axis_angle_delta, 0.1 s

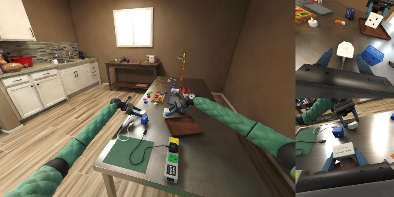R 906 19 84, -9 81 -58, 100 9 -2, 54. L 943 236 34, 29 -83 -48, -94 -33 0, 72. Camera 156 19 550, 89 17 -43, 19 -98 0

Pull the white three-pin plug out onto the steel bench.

right position: -2.4 -4.6 -1.0; rotation: -0.89 -0.22 0.40 5.8; gripper: 4.5
left position: -1.1 3.1 2.5
